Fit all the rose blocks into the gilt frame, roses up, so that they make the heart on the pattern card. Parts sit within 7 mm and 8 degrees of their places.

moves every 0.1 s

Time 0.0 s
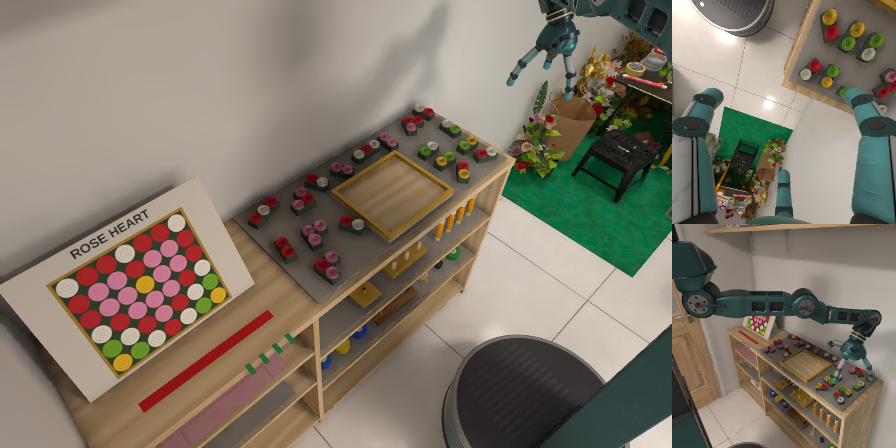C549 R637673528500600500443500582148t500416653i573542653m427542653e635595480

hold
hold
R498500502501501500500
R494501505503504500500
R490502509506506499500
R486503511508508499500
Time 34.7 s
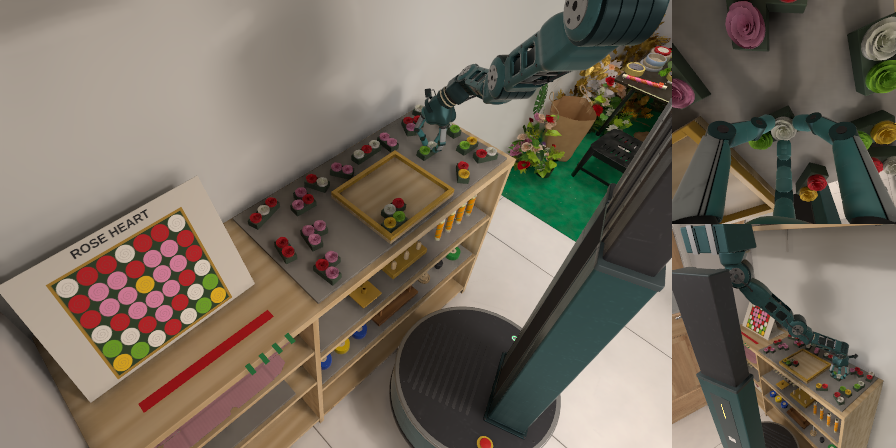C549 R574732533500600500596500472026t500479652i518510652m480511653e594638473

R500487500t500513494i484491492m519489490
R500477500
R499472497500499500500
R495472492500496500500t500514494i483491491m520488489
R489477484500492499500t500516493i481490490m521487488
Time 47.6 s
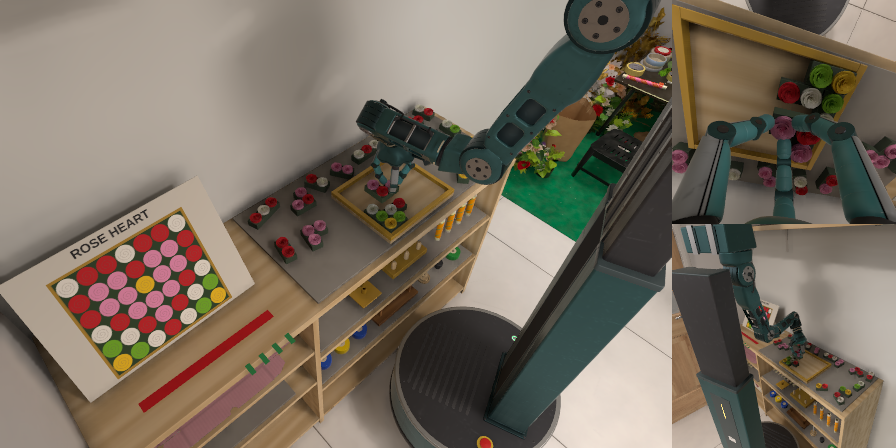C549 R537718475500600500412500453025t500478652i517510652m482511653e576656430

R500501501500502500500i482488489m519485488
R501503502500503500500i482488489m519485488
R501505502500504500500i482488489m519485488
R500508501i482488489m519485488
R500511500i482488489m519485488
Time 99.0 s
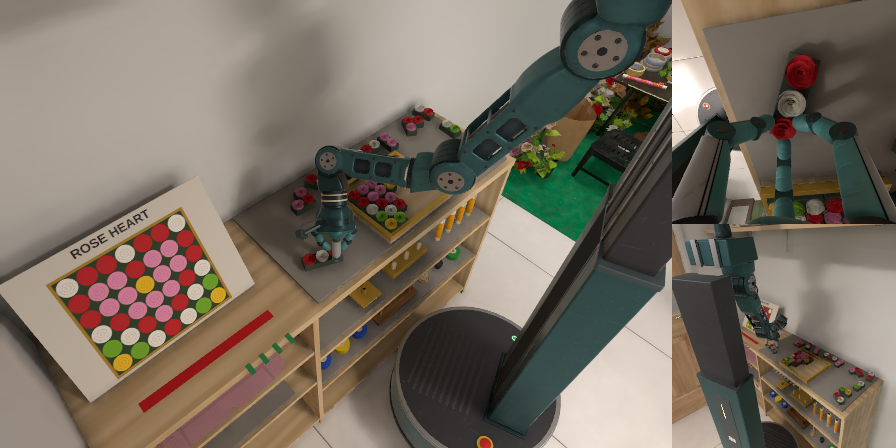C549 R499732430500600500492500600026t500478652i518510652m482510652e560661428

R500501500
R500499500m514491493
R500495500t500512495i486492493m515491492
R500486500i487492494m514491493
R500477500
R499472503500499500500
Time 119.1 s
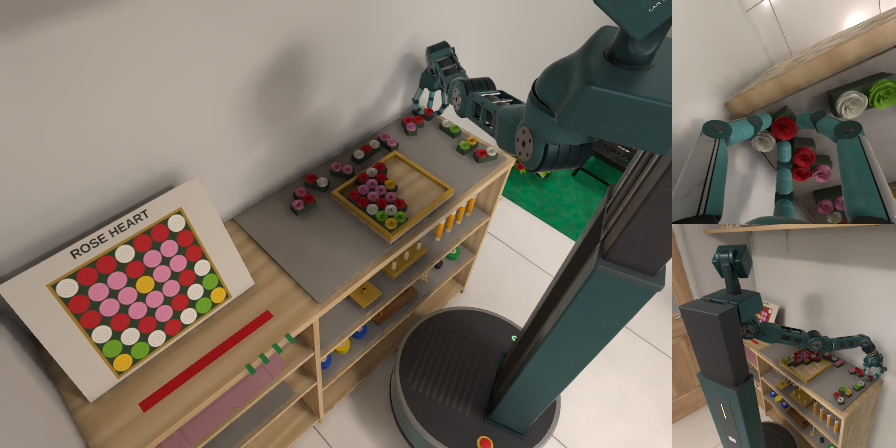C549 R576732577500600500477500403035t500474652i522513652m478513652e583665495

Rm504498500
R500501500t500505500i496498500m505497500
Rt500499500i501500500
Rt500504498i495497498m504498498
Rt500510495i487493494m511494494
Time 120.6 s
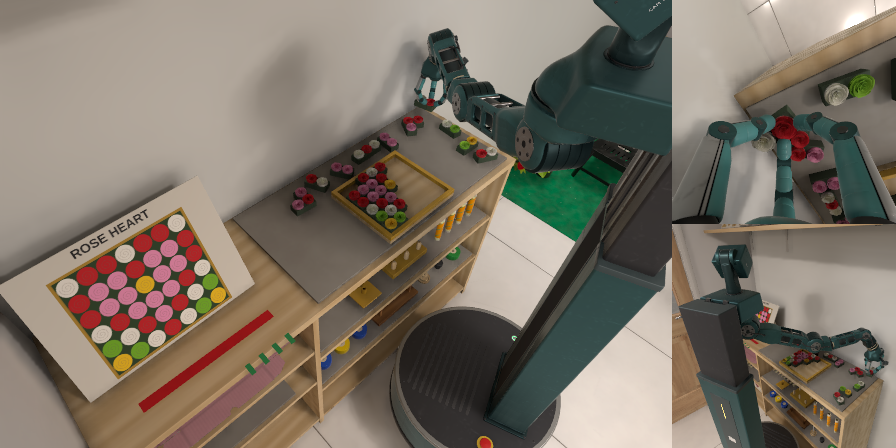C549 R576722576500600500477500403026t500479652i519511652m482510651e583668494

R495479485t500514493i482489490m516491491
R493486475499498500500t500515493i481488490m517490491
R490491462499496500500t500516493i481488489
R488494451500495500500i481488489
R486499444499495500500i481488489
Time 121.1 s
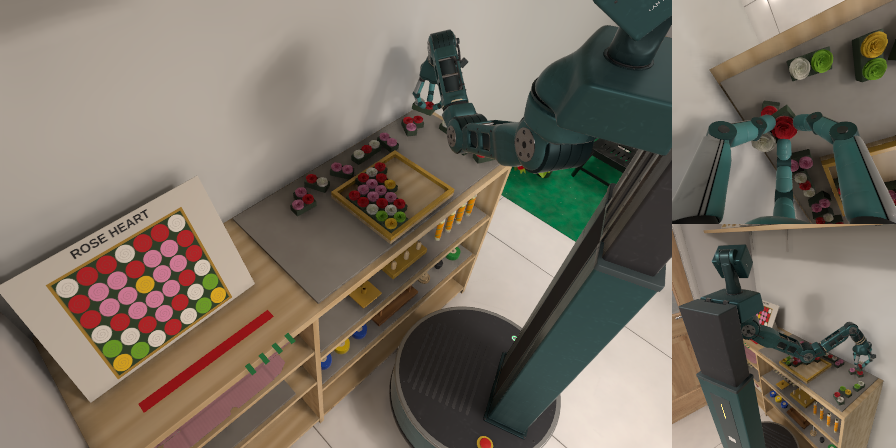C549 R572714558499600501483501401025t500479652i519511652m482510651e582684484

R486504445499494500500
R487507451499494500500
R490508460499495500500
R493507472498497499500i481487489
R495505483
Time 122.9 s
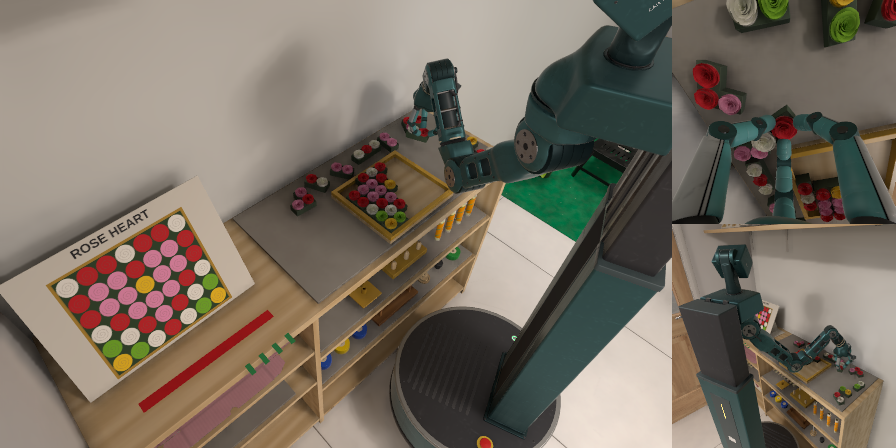C549 R566722536500600500496500400025t500479652i519511652m482510651e581702467

R500519500500499500500i481487489
R500518500i481487489
R500515500i481487489
R500514499i481486489
R500510500i481486489
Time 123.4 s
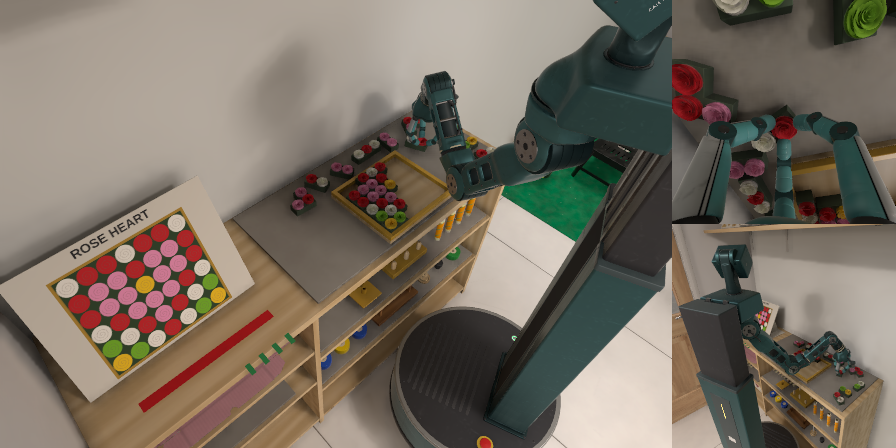C549 R566731536500600500496500400025t500479652i519511652m482510651e582705463

R500506500i481486489
R500503500i481486489
Ri481486489
Ri481486488
Ri481486488
Rt500512495i486489492m513493494
R500500500t500504498i495496498m505497498
R500499500t500499500i501500500m499500500
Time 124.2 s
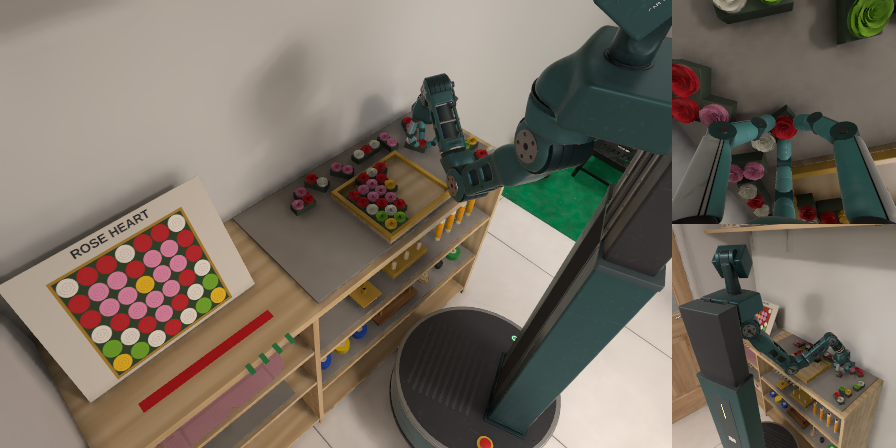C549 R566732536500600500496500400027t500478652i520511652m482511652e582705463

Rt500499500m499501500
Rt500498500i501501500m498501500
Rt500498500i502501500m498501500
R500498500
R500490500
R499482500500501500500t500499500
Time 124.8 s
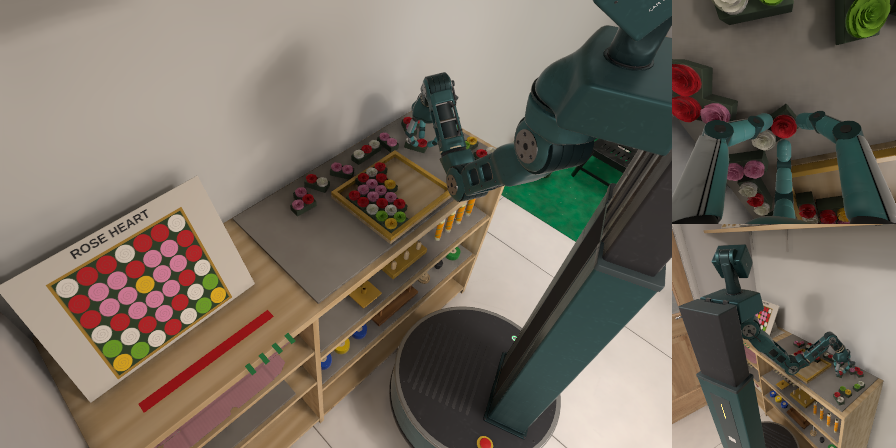C549 R566730536500600500496500400033t500475652i522513652m479512652e582705463

R498477501500505500500t500499500m499501500
R495477502500511500500t500499500
R491483504500520500500t500499500
R488490505500529500500i501500500m499501501
R486497506499533500500
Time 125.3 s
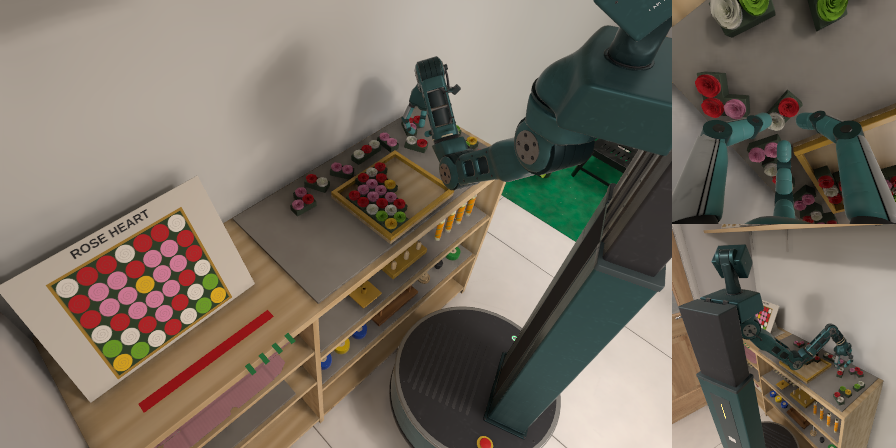C549 R563721538500600500469500405035t500474652i522513652m478513652e577699469

R487501506500532500500
R490503505500525499500
R494502503500516499500
R497501501500507500500
hold
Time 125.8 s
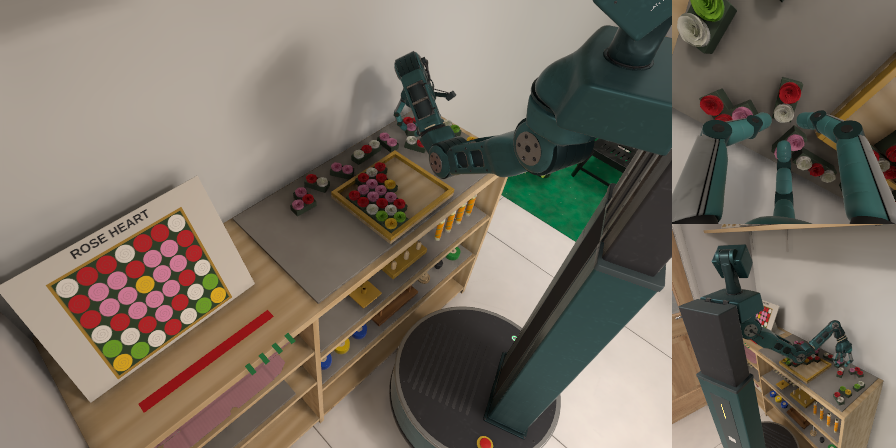C549 R558721540500600500436500423036t500474652i523513652m477513653e571694472

hold
hold
hold
R500509500
R501518500500499500500
R501522500
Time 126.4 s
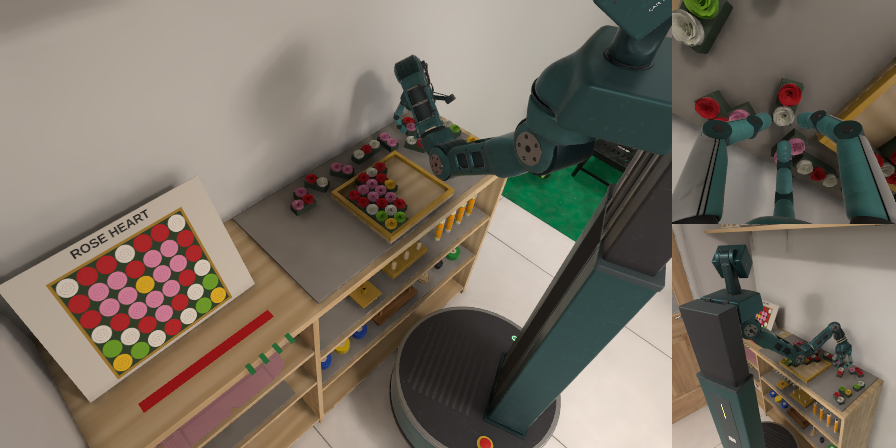C549 R558725540500600500436500423036t500474652i523513652m477513653e572695471

R501520500
R500514500
R500509500
R500504500
hold
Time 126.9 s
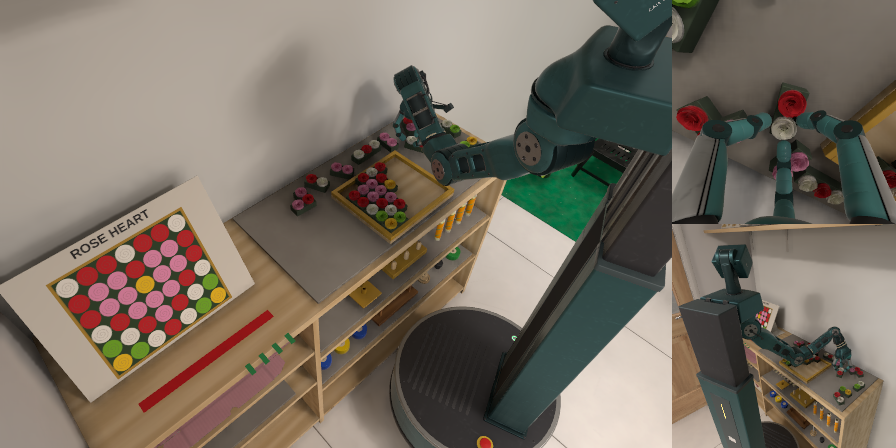C549 R559732540500600500436500423036t500474652i523513652m477513653e573697470

R500501500
hold
Rt500503500i498499501m503498500
Rt500505500i496498501m505497500
Rt500505500i496498500
Rt500505500i495497500m505497500
Rt500500499i495497499m501500499
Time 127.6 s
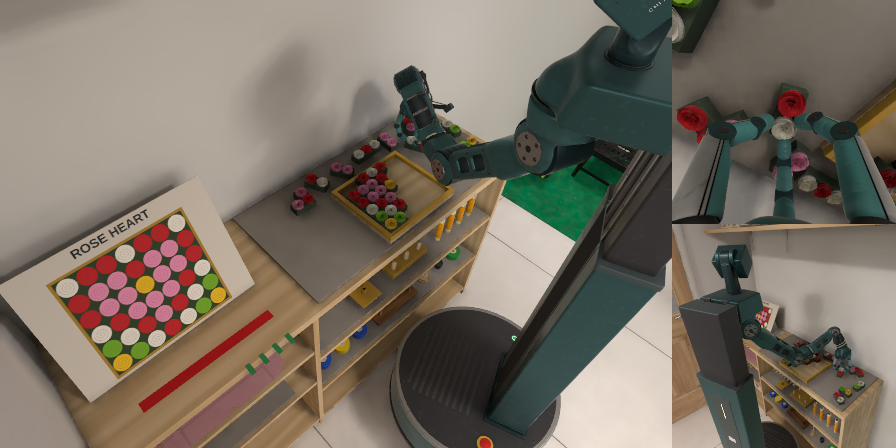C549 R559731540500600500436500423029t500478653i519511653m480511654e573697470

Ri498499500
Rt500508497i492496496m510494495
Rt500515494i486492492m518490491
Rt500519492i480488488m523486487
R500502500t500515494i483490491m519489490
Rt500516493i482489490m521488489
R500498500t500517492i481489489m521487488
R500492500
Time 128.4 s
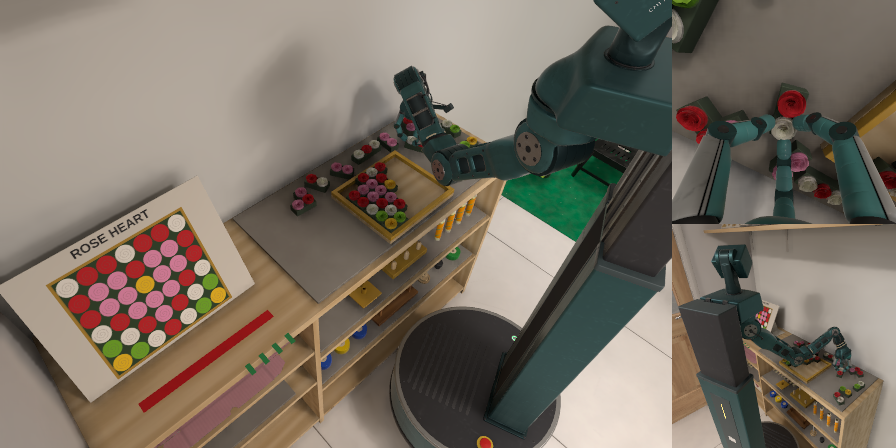C549 R559732540500600500436500423025t500479652i518510652m482511652e573697470

R500481500
R499473499
R495471495500498500500
R490473490500494500500
R482480480500488500500
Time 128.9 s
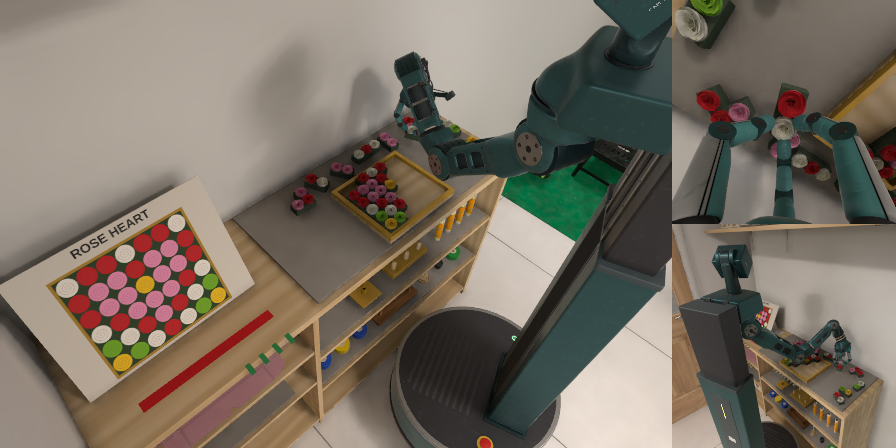C549 R557719538500600500439500421025t500479652i518510652m482511652e570694472

R473486471500483500500
R465492461499479500500
R460494456499476500500
R458497454499474500500
R458499454500473500500
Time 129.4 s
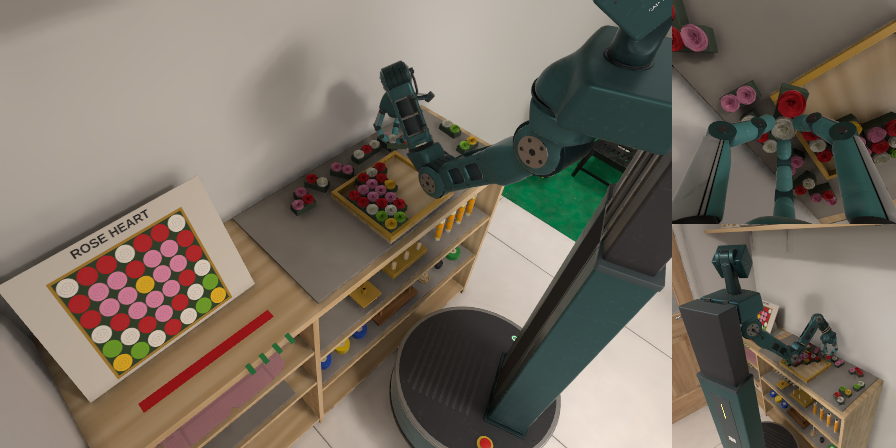C549 R539715518500600500474500404025t500479652i518510652m482511652e564700460

R458501455500472500500
R458502455499472500500
R458504454499472500500
R460505455499472500500
R464506460499475501500m521487488
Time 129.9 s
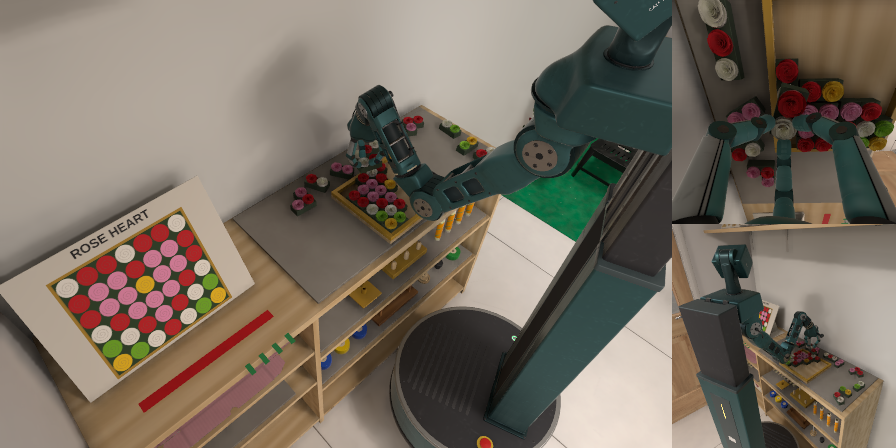C549 R519716496501600500519500402025t500479652i518510652m482511652e558705447

R469505467499479501500m521487488
R478504476500485501500m520487488
R487503485500491500500m520487488
Rm520486488
R498500499499499501500m520486488
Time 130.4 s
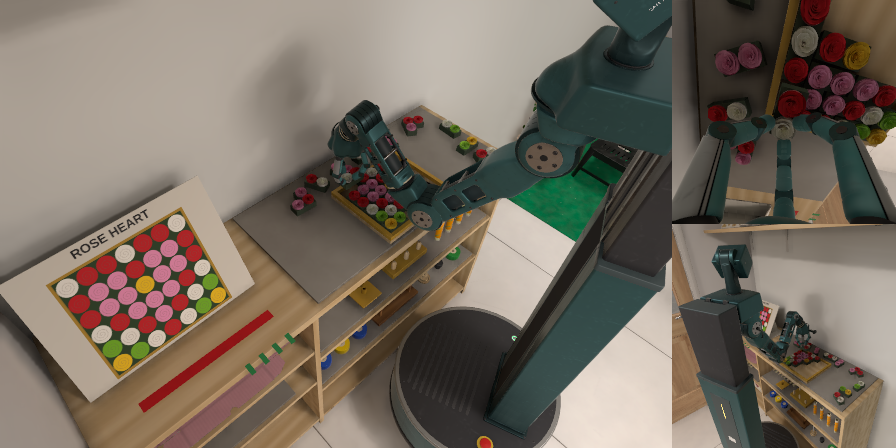C549 R507718482501600500547500412025t500479652i518510652m482511652e556706441

Rm520486488
R500500500m520486488
Rm520486488
Rm520486488
Rm520486488
Rm520486488
Rm520486488
R499503500500499500500m520486488
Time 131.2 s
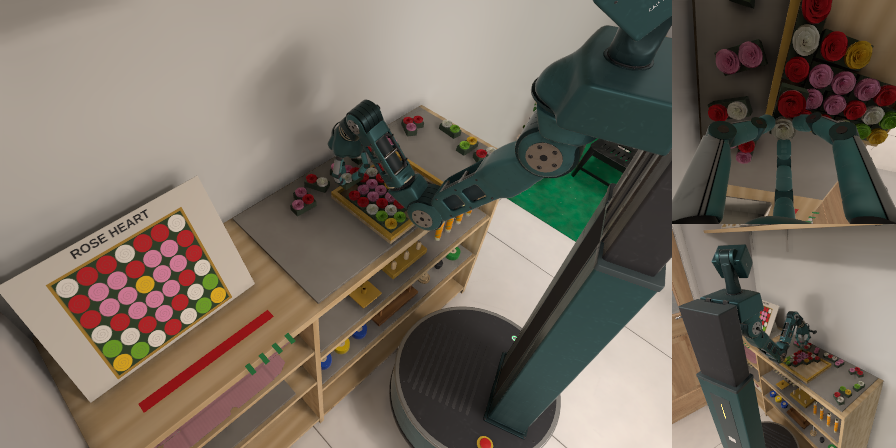C549 R507718482500600500547500412025t500479652i518510652m482511652e556706441

R498506499500497500500m520486488
R498509499m520486488
R500511499i481488489m520486488
R503512500i481488489m520486488
R505511500i481488489m520486488
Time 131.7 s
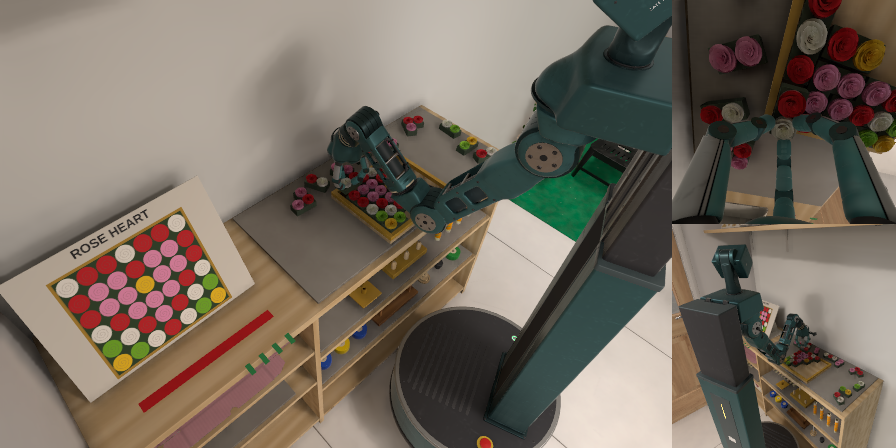C549 R507723482500600500549500413025t500479652i518510652m482511652e558707440

R503509500i481488489m520486488
R501510500i482488489m520486488
R499510500i482488489m520486488
R499509500i482488489m520486488
R499506500i482488490m520486489
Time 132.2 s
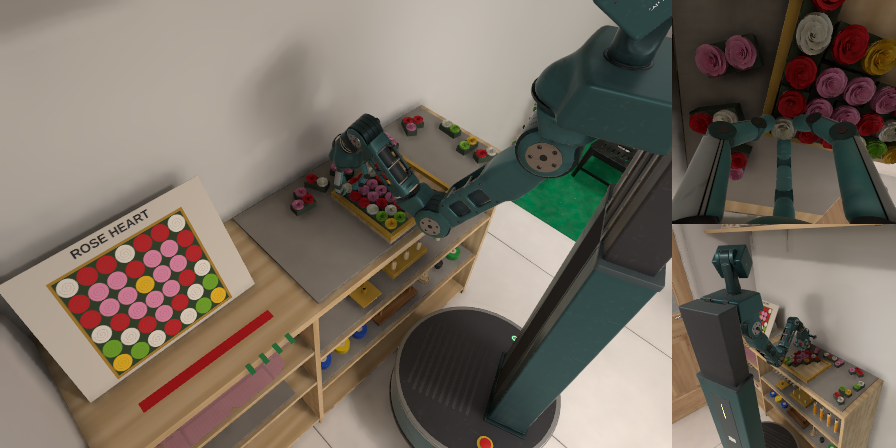C549 R507728482500600500549500413025t500479652i518510652m482511652e561709439

R500504500i482488490m520486489
Ri482488490m520485489
Ri482488490m520485488
Ri482488490m520485488
Ri482488490m520485488
Rt500513495i486491493m515489492
R500500500t500505498i495497498m505496498
R500499500t500499500i501500500m499500500
Rt500499500
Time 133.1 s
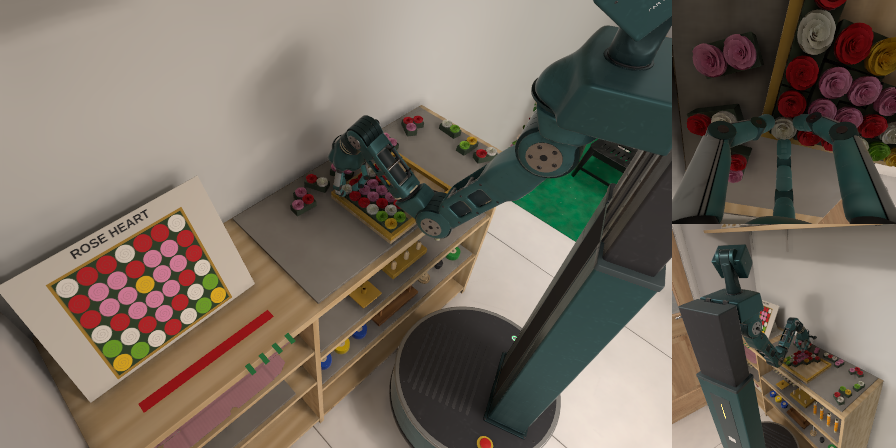C549 R507728482500600500549500413028t500477653i519511652m480511653e561709438

Rt500498500i501501500m499501500
Rt500498500i502501500m498501500
Rt500498500i502501500
R500499500i503501499
R500498500
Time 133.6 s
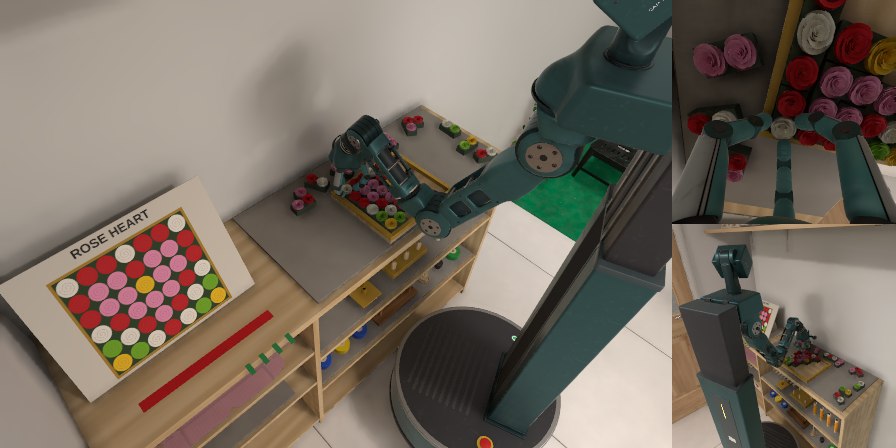C549 R507728482500600500549500413033t500475653i521512652m478512653e561709438

Ri502501500
Rm499501500
hold
Rt500499500i500500501
R500499500
R500495500e500495500
R500488500m500500499e500488500
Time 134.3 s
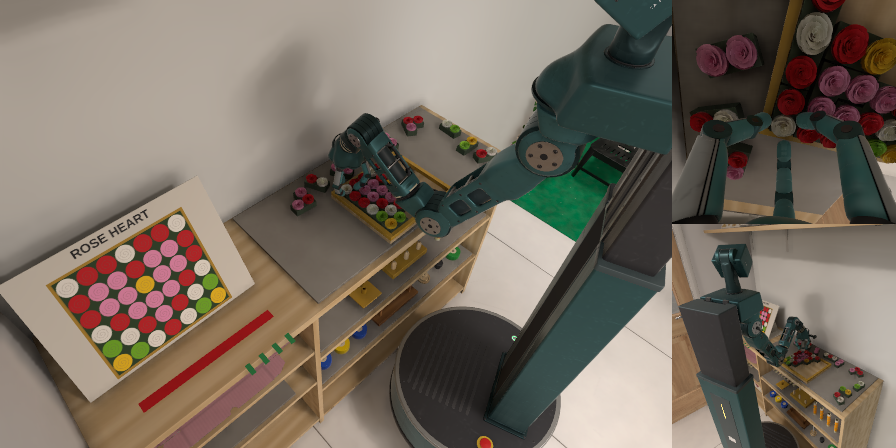C549 R507726482500600500549500413036t500474653i522513653m477513653e561709439

R500480500e499481500
R500474500e498478501
R500474500e498477501
R500477500e499478500
R500480500500500499500e500479499
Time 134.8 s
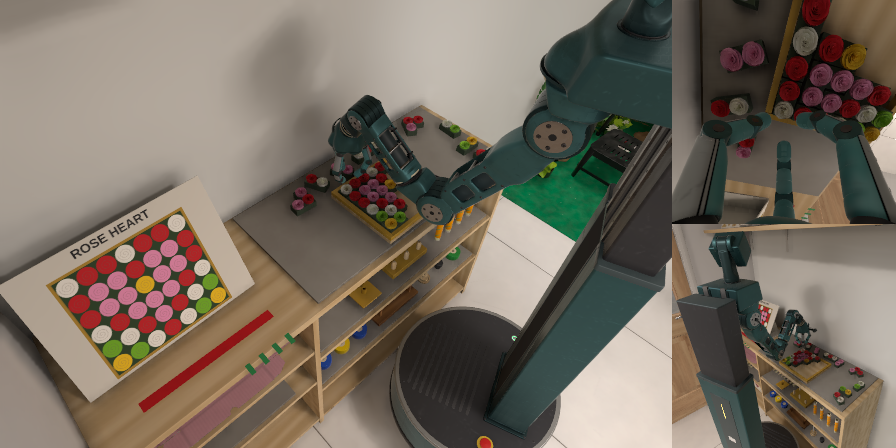C549 R507714482500600500549500413036t500474653i522513653m477513652e560698439

R500479500e500479500
R500482500e501480499
R500488500e504484498
hold
hold
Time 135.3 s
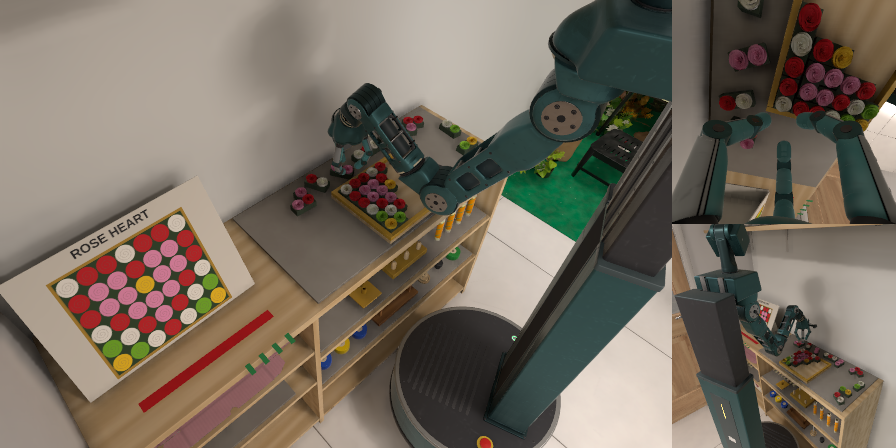C549 R507708482500600500549500413036t500474653i522513653m477513652e561689439

hold
hold
hold
R501502506500504500500
R501505515500510500500
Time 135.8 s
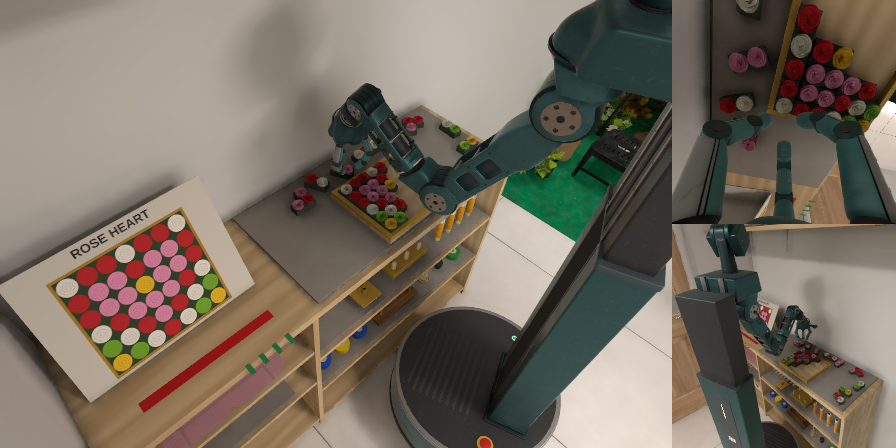C549 R507708484500600500546500411036t500474653i522513653m477513652e561689439

R501511528500520500500
R501517539501527500500
R502523543501529500500
R502525540501527500500
R501521529501520500500
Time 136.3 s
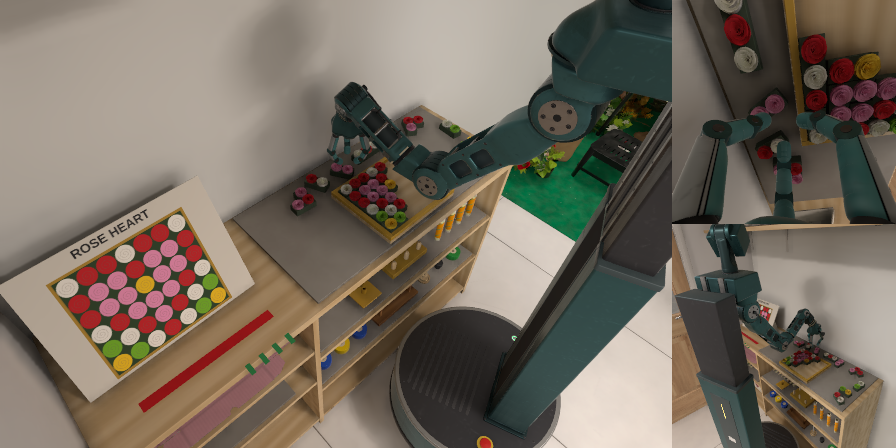C549 R508719503501600499502499400036t500474653i522513653m477513652e557684446

R501514518501512500500
R501506508501506501500
hold
hold
hold
hold
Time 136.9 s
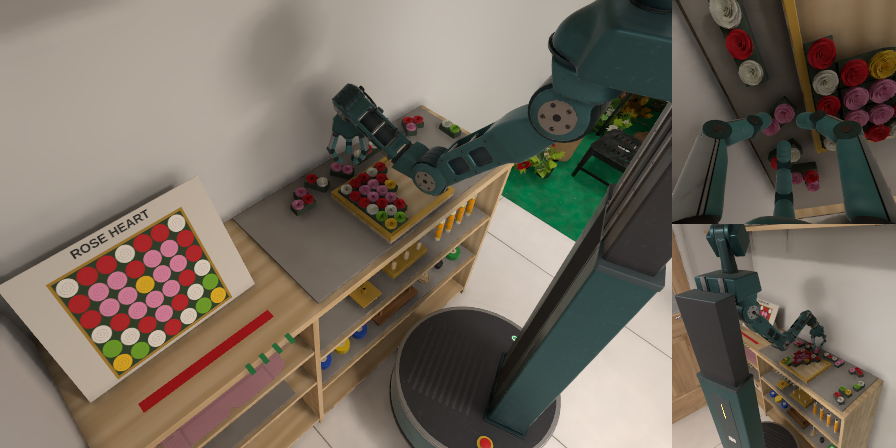C549 R508721506500600500494500400036t500474653i522513653m477513652e556683448

R500509500500499500500
R500518500
R501522500500499499500
R500520500
R500515500500499500500
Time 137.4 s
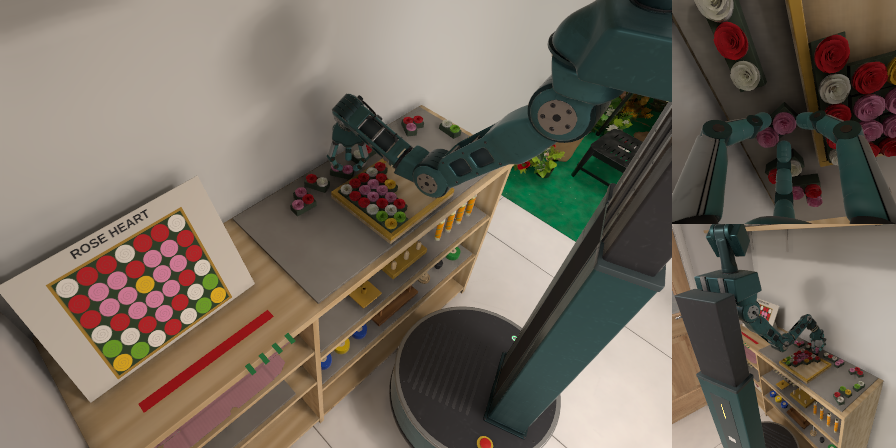C549 R508729506501600500496500400036t500474653i522513653m477513652e558684448

R500509500
R500504500
hold
hold
Rt500506500i496497500m503498501
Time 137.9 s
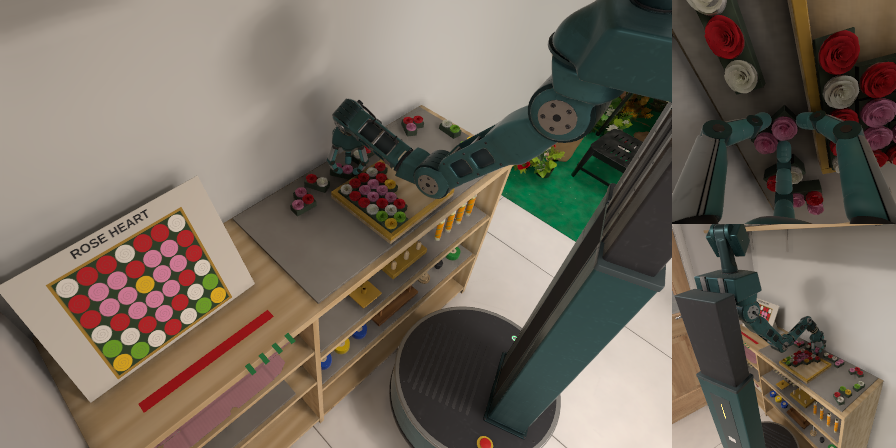C549 R508732506500600500496500400035t500474653i522513653m478513652e558684447

hold
Rt500506500i495497500m504498501
Rt500501500i499500500m505497500
Rm505497499
Rt500505498i494497498m505497498
Rt500512495i486492493m512493494
Rt500518492i479488489m519489490
Rt500519491i478487487m520488488
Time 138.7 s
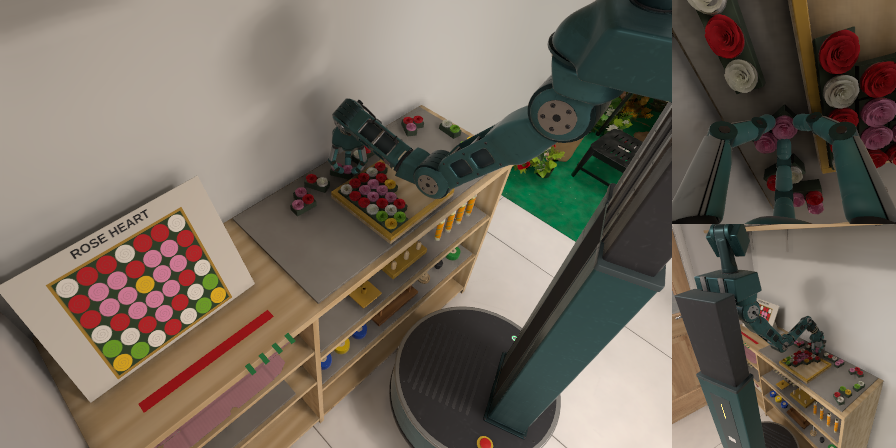C549 R508732506500600500496500400025t500479653i518511652m482510652e558684447

R500502500
R500500500
R500495500
R500487500
R500477500
R503471499500502500500
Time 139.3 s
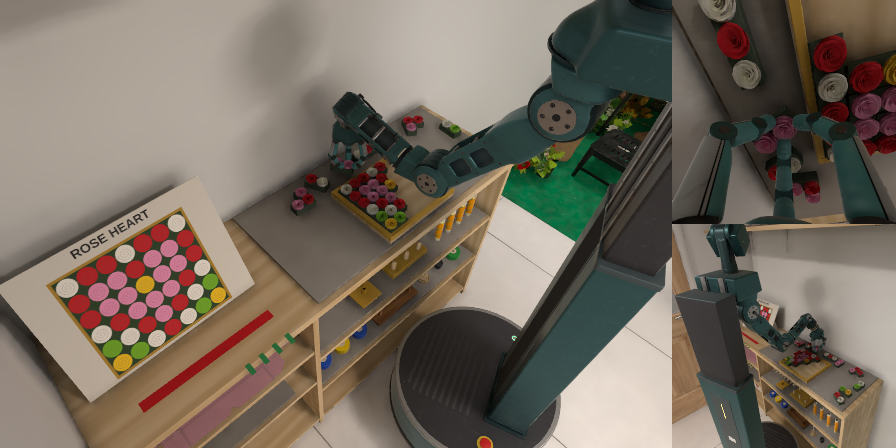C549 R508725506500600500496500400025t500479653i518511652m482510652e558684448

R508470497500504500500
R519475493500507500500
R532481488499512500500
R543488484499518500500
R552495481499522499500
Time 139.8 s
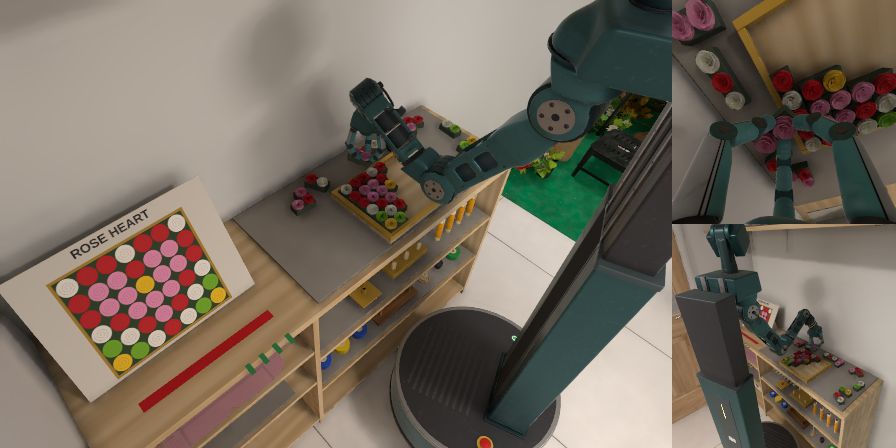C549 R523715501499600500475500403025t500479653i518511652m482510652e562687446

R553503480500522499500
R547508482500521499500
R537509486499517499500i480487488m519489489
R524507491499511499500
R513504496499506499500i480487488
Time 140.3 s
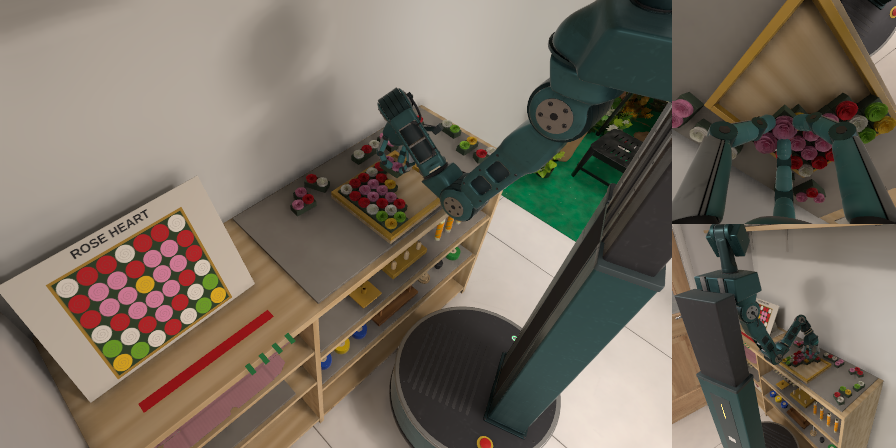C549 R543718493500600500448500415025t500479653i518511652m482510652e574694439

Ri480487488
Ri480487488
Ri480487488
Ri480487488
Ri480487488
Ri480486488
Ri480486488
Ri480486488
R501502500i480486488
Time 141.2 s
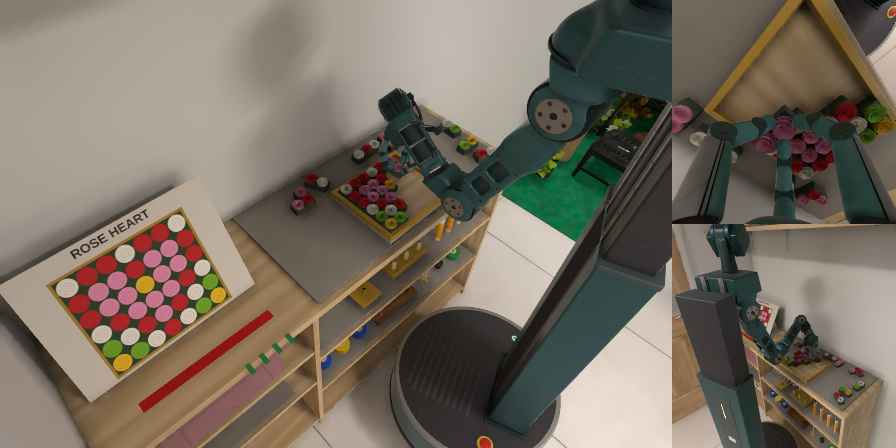C549 R543718493500600500447500415025t500479653i518511652m482510652e574694439

R503505499501499500500i480486488
R503509499501498500500i480486488
R502512500i480486488
R501514501i480486488
R500515500i480486488
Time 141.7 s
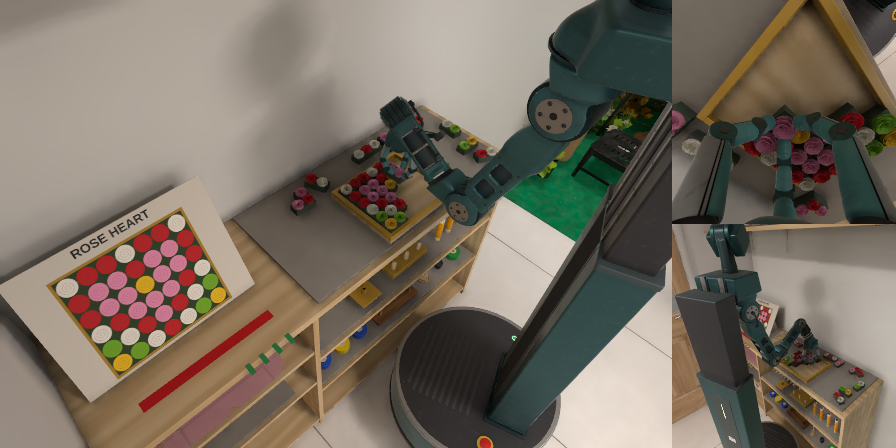C549 R544723493500600500449501414025t500479653i518511652m482510652e576695436

R498513501i480486488
R497512500i480486488
R497509500i480486488
R499506499i480486488
R500503499i480486488
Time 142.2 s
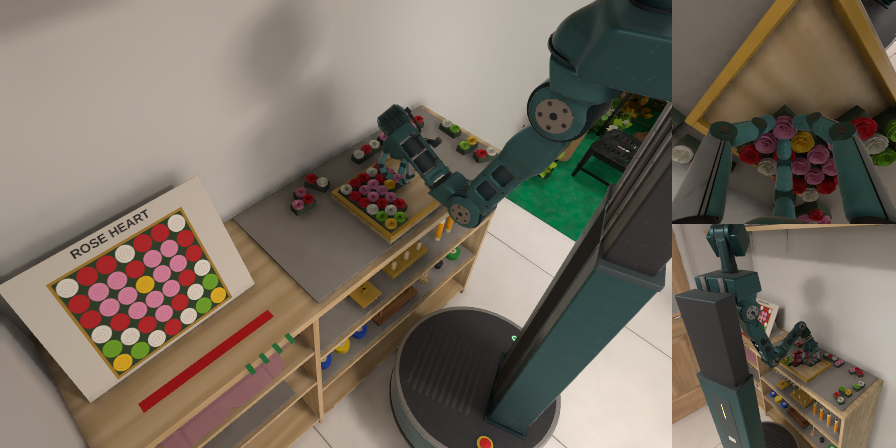C549 R543728493500600501449501414025t500479653i518511652m482510652e577696435

R500502499i480486488
Ri480486488
Ri480486488
Ri480485488
Rt500509496i490492495m510494495
R499500500t500501500i499500500m501500500
Rt500499500i501500500m499500500
Rt500499500i501501500m499501500
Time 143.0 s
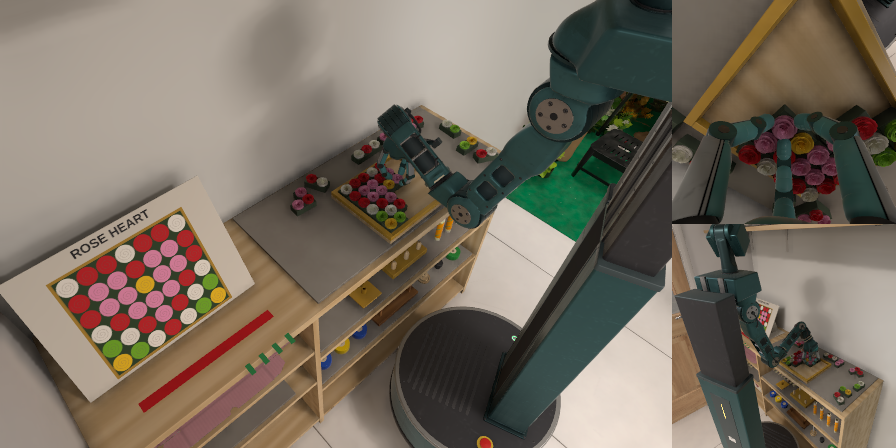C549 R543728493500600501449501414029t500477653i520512653m481511652e578696435

R500500500t500498499i501501499m498501499
Rt500498500i502501500m498501500
R500496500t500497500i503502500m497502500
R500490500t500498500i502501500m496502500
R497485499m498501500
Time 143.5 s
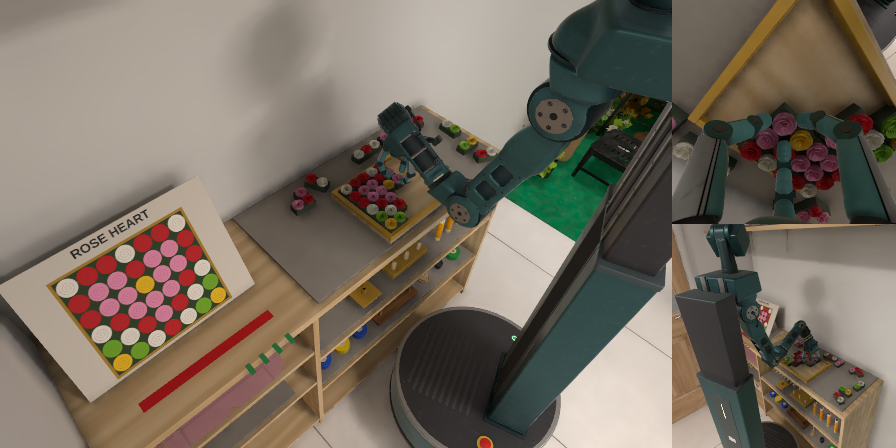C549 R543727493500600501449501414035t500474653i523513653m478513652e577696435

R491482497499499500500
R479484495
R465488491
R453492487500500500500
R444495485
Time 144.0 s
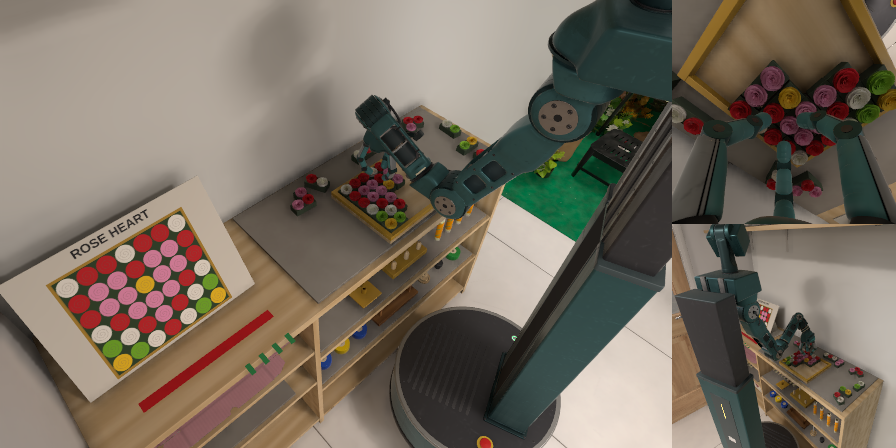C549 R530720489500600500449500414036t500474653i523513653m477513652e567692438

R440498484500501500500
R439499483500502500500
R439501483500503501500
R439503484500504501500
R443504485500504501500
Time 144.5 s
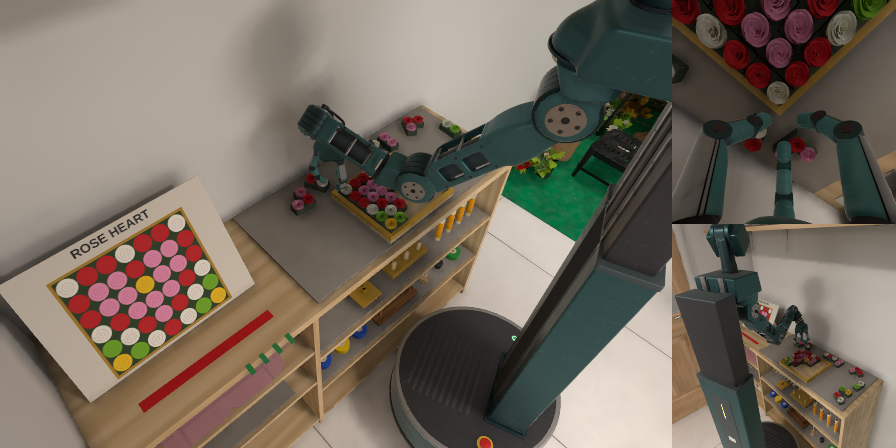C549 R495720480501600500445501416036t500474653i523513653m477513652e546679439

R450504486500504501500
R462504490500504501500
R476502494
R488501497
hold
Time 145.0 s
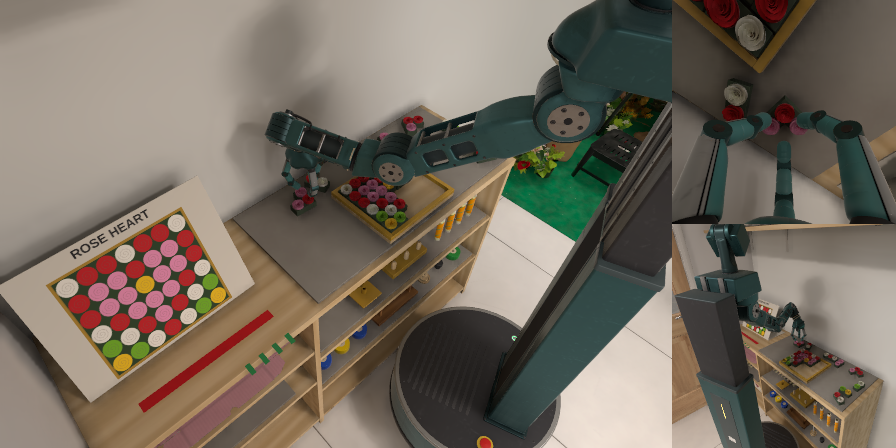C549 R480721476500600500442501419036t500474653i523513653m477513652e532666439

hold
hold
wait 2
R501509500
R501518500
R501522500
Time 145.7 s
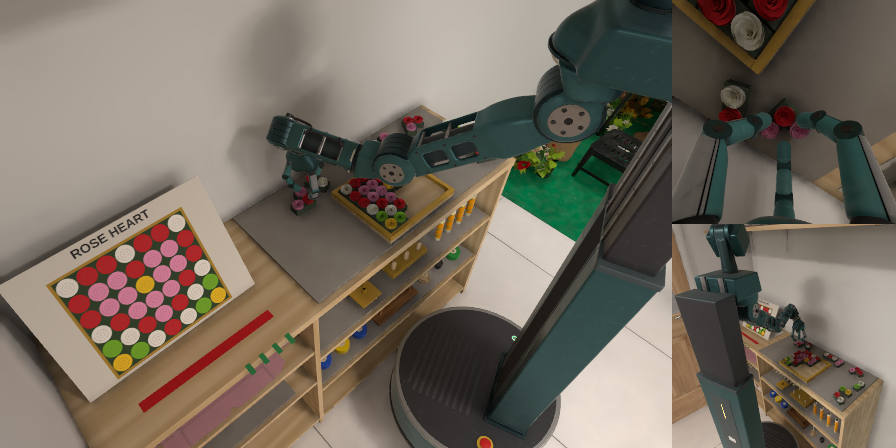C549 R481725476500600500442500419036t500474653i523513653m477513652e532666439

R500520500
R500515500
R500509500
R500504500
hold
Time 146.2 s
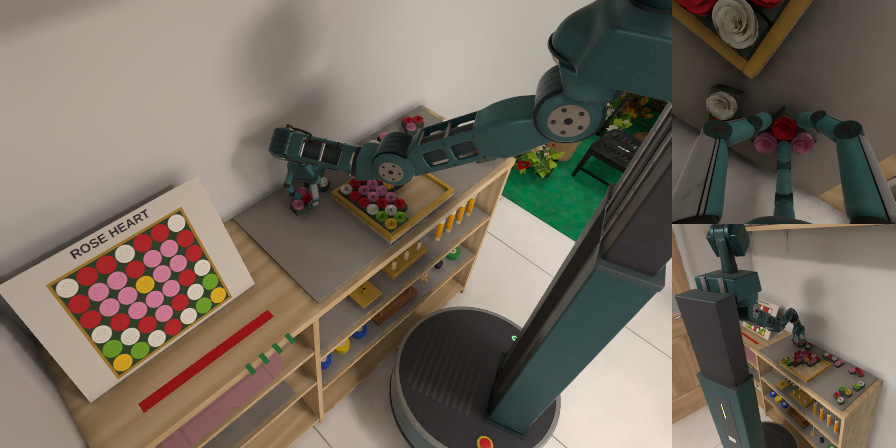C549 R481732476500600500442500419036t500474653i523513653m477513652e532666439

Rm500500501
hold
Rt500503500i497499500m501499501
Rt500506500i496497500m504498500
hold
Rt500506500i495497500m505497500
Rt500500499i500500499m501499500
Rt500507497i492495496m507496497
